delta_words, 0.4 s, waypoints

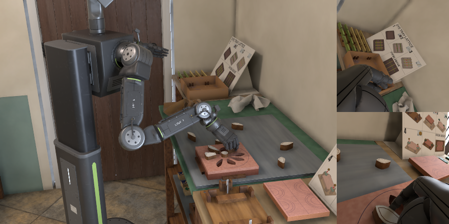R 235 747 1444, 26 93 27, 71 0 -70, 11, tips 14 22 104, 13 54 105, 5 38 53, -8 36 47, -18 35 42. L -40 488 2070, 90 15 -40, -34 -33 -88, 81, tips 13 10 103, 18 -89 104, 3 -89 105, -11 -90 102, -24 -88 86. Base. Camera 811, -1 38 93, 100 3 0

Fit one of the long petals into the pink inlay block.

R right 1 down 2 tipnear 1 tipleft 1 close 11t501509498i501490497m500500500r500500500l500500500 L right 0 tipaway 0 B500500500
